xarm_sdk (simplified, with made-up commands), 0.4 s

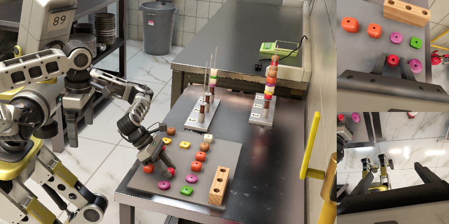R 279 -292 276, 0 0 -100, 0 -100 0, 110. L 497 -82 30, 70 -11 -71, -16 -99 0, 37. Base. Camera 603 -1158 812, -10 88 -46, 99 14 5
right.set_servo_cartesian([278.9, -291.8, 276.4, -180.0, 0.0, 0.0])
right.set_gripper_position(850)
left.set_servo_cartesian([497.4, -82.5, 30.0, -179.9, -44.9, -9.0])
left.set_gripper_position(289)
base.move(0.0, 0.0, 0.0)

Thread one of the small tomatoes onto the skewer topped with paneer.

right.set_servo_cartesian([279.2, -291.6, 276.4, -180.0, 0.0, 0.0])
left.set_servo_cartesian([497.4, -82.5, 29.6, -179.9, -44.8, -9.0])
left.set_gripper_position(243)
